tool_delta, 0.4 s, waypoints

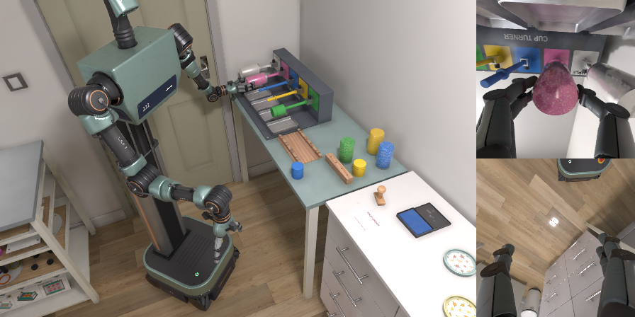R -146 1045 727, 0 100 0, 47 0 88, 126, tips 0 -75 146, 12 74 147, -12 74 147. L -36 1021 1796, 94 -5 33, -33 0 95, 53, tips 0 36 145, 12 -34 146, -12 -34 146. Base. Camera 1976, -7 66 74, 99 10 0

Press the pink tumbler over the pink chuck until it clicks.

R502498500t500500500i500500500m500500500 L499500528500500500486t500467490i500528492m500528492 B500499501
